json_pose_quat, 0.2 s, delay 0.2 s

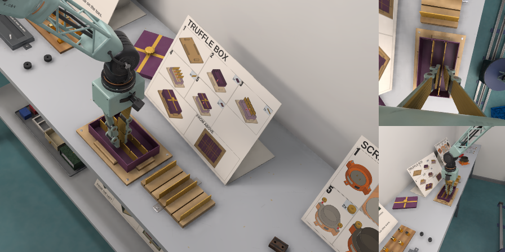R 876 -172 48, 0 0 -100, -100 0 0, 14. Camera 188 -1094 1491, 47 44 -77, 75 -66 8
{"arm": {"position": [0.876, -0.172, 0.048], "rotation": [0.001, 0.706, -0.709, -0.001], "gripper": 0.014}}

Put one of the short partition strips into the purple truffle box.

{"arm": {"position": [0.876, -0.175, 0.079], "rotation": [0.000, 0.693, -0.721, -0.001]}}
